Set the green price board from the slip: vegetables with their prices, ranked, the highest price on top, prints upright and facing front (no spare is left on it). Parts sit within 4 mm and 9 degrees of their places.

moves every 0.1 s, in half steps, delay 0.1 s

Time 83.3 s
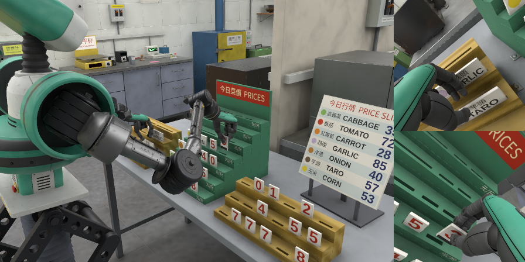C521 R523620542508599508578489562002t515539625i524555626m506555625r490543556l478542551e488600441 L438638603515598513423519439018t515470624i524436625m506436626r490460566l479461560e330595561

hold
hold
hold
R501506498500496500500t500512496m500495498
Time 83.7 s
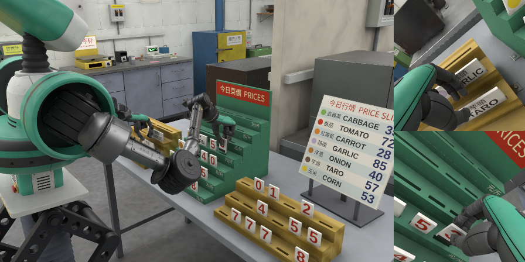C521 R522622543508599508578489562002t515539625i524555626m506555625r490543556l478542551e487601443 L438638603515598513423520439018t515470624i524436625m506436626r490460566l479461560e330595561

R499512497500492500500
R499514497
R500510500
R500510500
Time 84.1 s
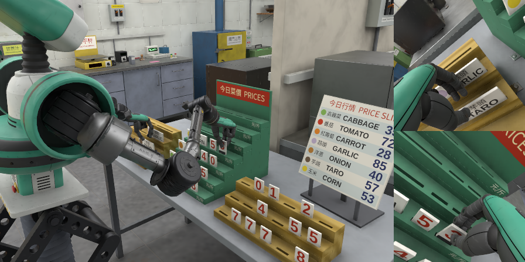C521 R522625543508599508575489565002t515539625i524555626m506555625r490543556l478542551e487602441 L438638603515598513423519439018t515470624i524436625m506436626r490460566l479461560e330595561

R500510500
hold
R500502500
hold
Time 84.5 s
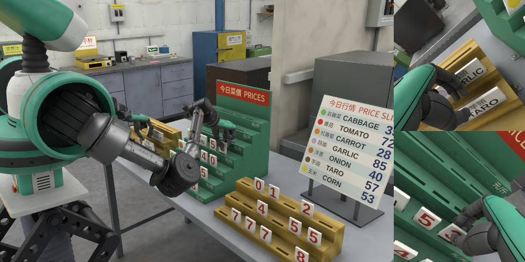C521 R522626543508599508575489565002t515539625i524555626m506555626r490543556l478542551e486602441 L438638603515598513423519439018t515470624i524436625m506436626r490460566l479461560e330595561

hold
hold
R500506500t500509497i499495498m500496498
R500512500t500503499i500498499m500499499
R500512500t500499500i500501500m500501500
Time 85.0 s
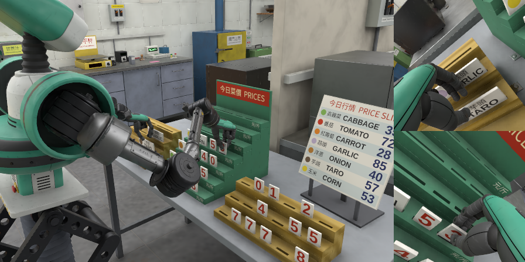C521 R522627543508599508575489565002t515538625i524555626m506555625r490543556l478542551e486603441 L438638603515598513423519439018t515470624i524436625m506436626r490460566l479461560e330595561

R500506500t500499500i500502500
Rt500498500i500502500m500502500
R501496498t500498500i500503500m500503500
R501478498t500495500i500505500m500506500r500499501l500499501
